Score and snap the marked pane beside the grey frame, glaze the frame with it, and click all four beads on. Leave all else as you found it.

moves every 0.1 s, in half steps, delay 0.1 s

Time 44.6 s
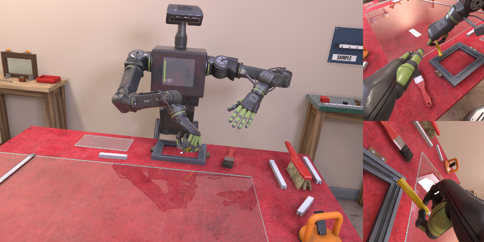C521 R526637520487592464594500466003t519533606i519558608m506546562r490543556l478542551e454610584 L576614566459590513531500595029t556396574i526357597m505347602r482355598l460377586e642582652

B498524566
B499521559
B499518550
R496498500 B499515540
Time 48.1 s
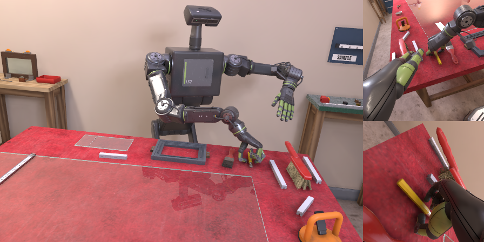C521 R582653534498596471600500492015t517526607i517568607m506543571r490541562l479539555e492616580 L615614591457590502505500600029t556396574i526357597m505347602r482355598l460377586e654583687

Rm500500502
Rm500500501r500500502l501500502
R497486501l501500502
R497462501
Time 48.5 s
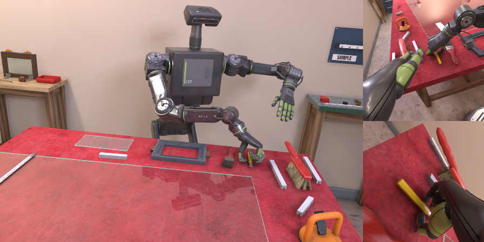C521 R582653534498596471600500492015t517526607i517568607m506543574r490540566l479539558e492615580 L615614591457590502505500600029t556396574i526357597m505347602r482355598l460377586e654583687

R489442494497500501500t498488502i498512502l500500502
R473434483493500501500t498484510i497520515l500500501
R449444468488500501500t499477516i498531517
R430464453484500500500t500477514
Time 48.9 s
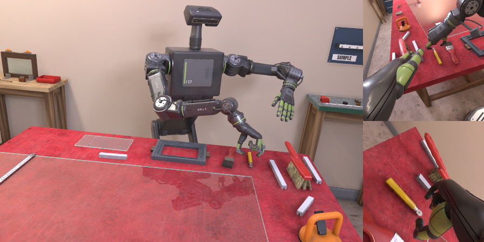C521 R576640530498594465600500492042t516510617i514590623m506543574r490540566l479539559e487611576 L616614591457590502505500600029t556396574i526357597m505347602r482355598l460377586e654583687

R418480445481502501500t500483507
R416486441481502501500t499491502
R416486441481500501500
R415484443478500502500
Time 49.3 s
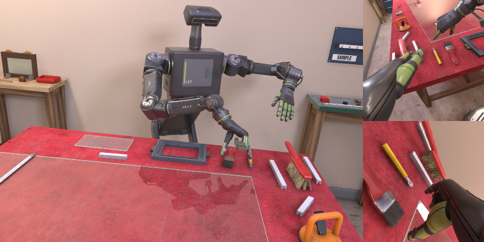C521 R558637517496588452600500492065t515492624i515601625m506543574r490540566l479539559e473612574 L615614591457590502505500600029t556396574i526357597m505347602r482355598l460377586e654583687

R423486449481500501500
R439488458486500501500
R460492474490500501500
R482496491
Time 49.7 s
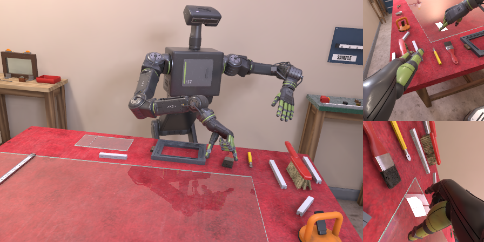C521 R545634508495582443600500492065t515493624i515601625m506543574r490540566l479539559e463611575 L615614591457590502505500600029t556396574i526357597m505347602r482355598l460377586e654583687

hold
hold
B499498500
B496494500
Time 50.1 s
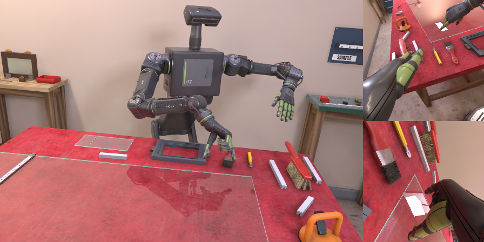C521 R544634508495582442600501492065t515493624i515601625m506543574r490540566l479539559e462611575 L615614591457590502504500600029t556396574i526357597m505347602r482355598l460377586e654582687

B491487500
B486480500
R492496502 B481473500
B477467500
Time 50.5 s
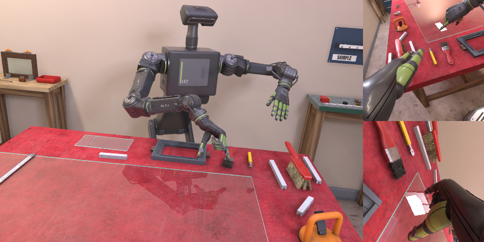C521 R535634511495582442600501492065t515493624i515601625m506543574r490540566l479539559e452611578 L606614594457590502505500600029t556396574i526357597m505347602r482355598l460377586e645582691

B473461501
B470456501
B467452500
B465449500
